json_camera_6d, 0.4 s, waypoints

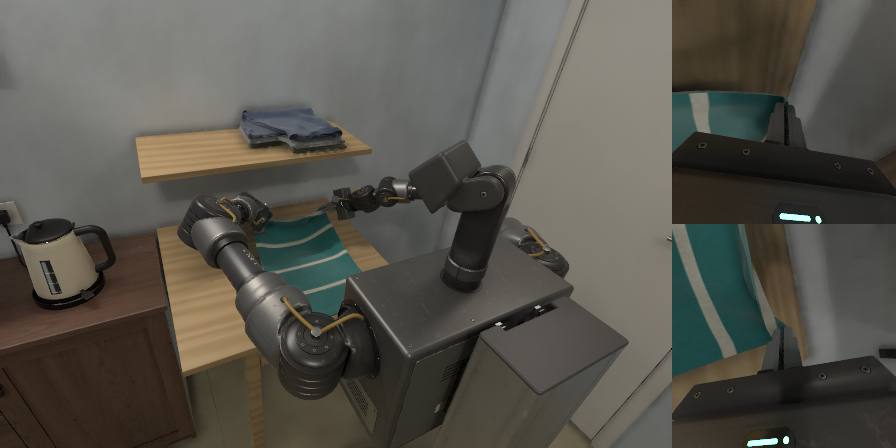R -39 -62 1389, -72 11 69, -19 -98 -4, 3. L -288 -18 1284, -25 1 97, -19 -98 -4, 3. Base. Camera 1623, 7 -84 -54
{"right": {"position": [-0.039, -0.062, 1.389], "rotation": [-0.670, 0.161, -0.724, -0.192, -0.981, -0.041], "gripper": 0.003}, "left": {"position": [-0.288, -0.018, 1.284], "rotation": [-0.949, 0.195, -0.249, -0.192, -0.981, -0.039], "gripper": 0.003}, "base": [0.000, 0.000, 0.000]}

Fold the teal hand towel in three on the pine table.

{"right": {"position": [-0.052, -0.053, 1.422], "rotation": [-0.670, 0.153, -0.727, -0.197, -0.980, -0.024], "gripper": 0.000}, "left": {"position": [-0.301, -0.007, 1.319], "rotation": [-0.948, 0.197, -0.249, -0.196, -0.980, -0.028], "gripper": 0.001}, "base": [0.000, 0.000, 0.000]}
